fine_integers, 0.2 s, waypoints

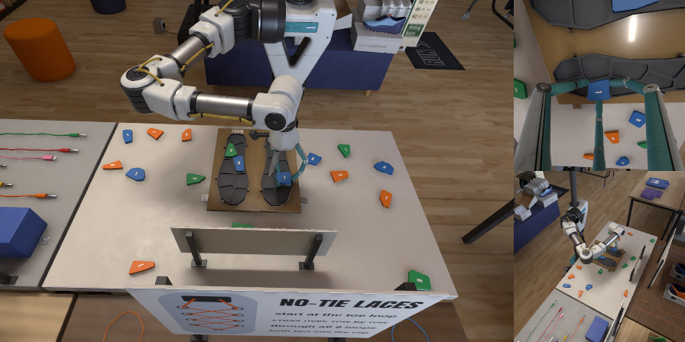R 448 -50 33, 6 8 -99, -82 58 0, 46, tips 0 -30 200, 24 15 200, -26 14 200. Base. Camera 992 -161 733, -63 3 -78, 1 100 3
44777,-4988,3258,-14045,27040,703,4617,0,-3016,19963,2446,1488,19951,-2602,1425,19964,0,0,0

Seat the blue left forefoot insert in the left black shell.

44764,-5009,3237,-14054,27040,697,4996,0,-3209,19962,2695,1587,19949,-2750,1623,19963,-2,3,0
